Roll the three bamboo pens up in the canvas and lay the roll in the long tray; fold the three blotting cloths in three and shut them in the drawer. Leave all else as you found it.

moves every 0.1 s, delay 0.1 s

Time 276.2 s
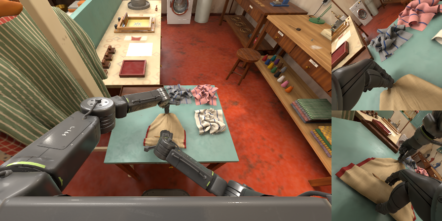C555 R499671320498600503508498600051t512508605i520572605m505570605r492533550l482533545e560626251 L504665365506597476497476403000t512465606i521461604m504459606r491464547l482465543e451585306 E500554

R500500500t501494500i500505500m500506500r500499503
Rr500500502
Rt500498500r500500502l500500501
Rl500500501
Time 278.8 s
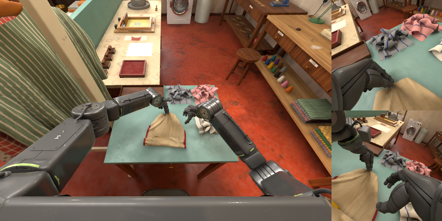C555 R530648345462591481505522597046t513511604i520569605m505569605r492534555l483532550e585616265 L504666365534589469497468405000t512465606i521461604m504458607r491464547l482465543e444588303 E500554

R506499535489502507500e495478540 L498498499497497492500
R496504531489502505500e484483538 L498499498497497493500
R487509529489501504500e473486537 L499499498498498494500
R476516527489501503500 L499499498498498495500
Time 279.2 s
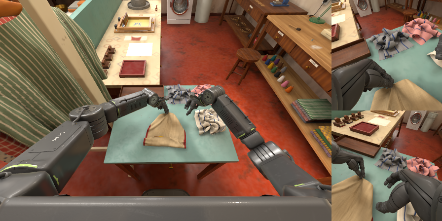C555 R532648355455584471505534594045t513510605i520568605m505569605r492534555l483532550e585608278 L503665365542585467497465406000t512465606i521461604m504458607r491464547l482465543e442590302 E500554

R468520525489501502500 L499498498498499495500
R466520520491501501500 L499499498498499496500
R470517514493501500500 L499499498499499497500
R481510508e475487517
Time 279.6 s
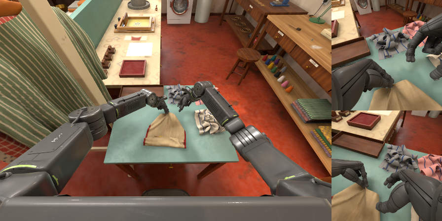C555 R521655365451577460504548588045t513510605i520568605m505569605r492534555l483532550e571604290 L503665365548581466497463407000t512465606i521461604m504458607r491464547l482465543e441591301 E500554

R491504502e489492510
R498501500500500500500
hold
hold
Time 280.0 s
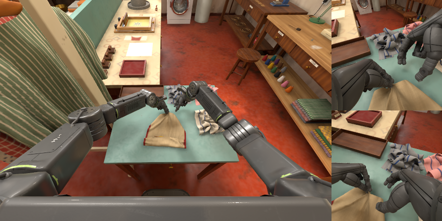C555 R518657366451577458504550586045t513510605i520568605m505569605r492534555l483532550e565601294 L503665365549580466497463407000t512465606i521461604m504458607r491464547l482465543e441591301 E500554

R500499498
hold
hold
hold
R500499499
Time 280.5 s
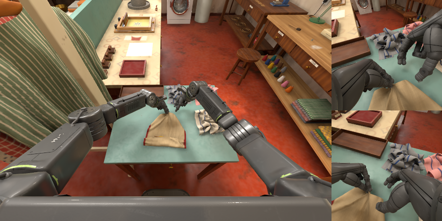C555 R518657366451576458504550586045t513510605i520568605m505569605r492534555l483532550e565601294 L504665365549580466497463407000t512465606i521461604m504458607r491464547l482465543e441591301 E500554

hold
L500499498
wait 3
R498503498t500497500i500503500m500503500
R495507497t500494500i500507500m500506500
R492513495
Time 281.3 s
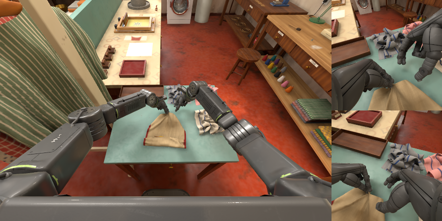C555 R518657366451576458504550586045t513510605i520568605m505569605r492534555l483532550e565601294 L504665365549580466497463407000t512465606i521461604m504458607r491464547l482465543e441591301 E500554

R491515494
R491515493501501500500
R492512492
R492508492
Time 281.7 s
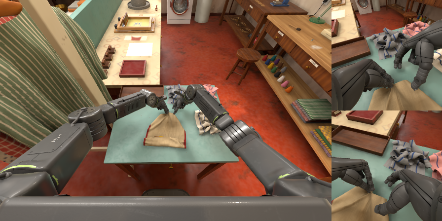C555 R515661365451576458504550586057t513505605i520574605m505574605r492534555l483532550e562602294 L504665365549580466497463407000t512465606i521461604m504458607r491464547l482465543e441591301 E500554

R493506491
R494504490
R495503490
R497501489
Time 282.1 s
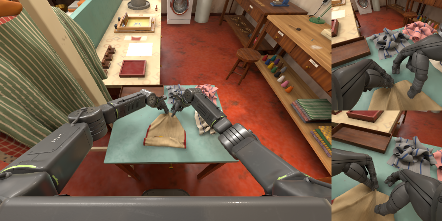C555 R512665363451577459505550587057t513504605i520575605m505574605r492534555l483532550e562604292 L504665365549580466497463407000t512465606i521461604m504458607r491464547l482465543e441591301 E500554

R499501489
R500500488
R500500488
R500500488
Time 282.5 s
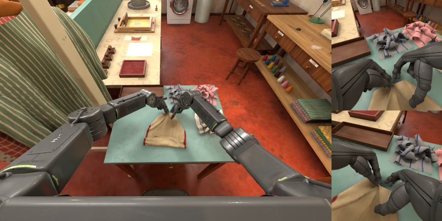C555 R512666359451577459505550587057t513504605i520575605m505574605r492534555l483532550e564606289 L504665365549580466497463407000t512465606i521461604m504458607r491464547l482465543e441591301 E500554

R500499488
R500500487
R500499487
R500499486
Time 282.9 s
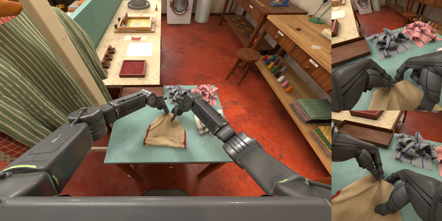C555 R512666355451577459505550587057t513504605i520575605m505574605r492534555l483532550e566609286 L504665365549580466497463407000t512465606i521461604m504458607r491464547l482465543e441591301 E500554

R500499487
R501499488
R501500490
hold
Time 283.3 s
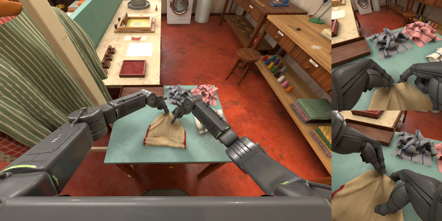C555 R512666351451577459505550587057t513504605i520575605m505574605r492534555l483532550e569611283 L504665365549580466497463407000t512465606i521461604m504458607r491464547l482465543e441591301 E500554

hold
hold
hold
R501499499500499499500
R503499499500499498500
